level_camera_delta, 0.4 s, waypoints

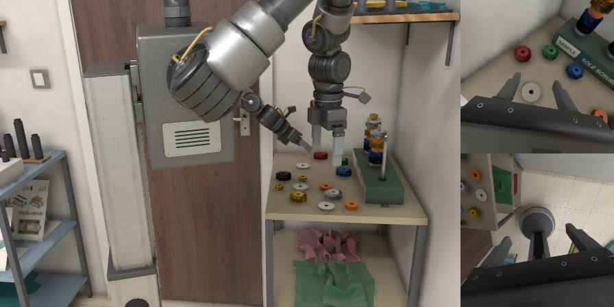R 218 372 975, 0 100 0, 20 0 -98, 110. L 268 575 1594, 68 67 28, 38 0 -92, 65. Base. Camera 670, -1 35 94, 100 4 0

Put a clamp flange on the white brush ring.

R500500500 L499577503500499500500 B500500500
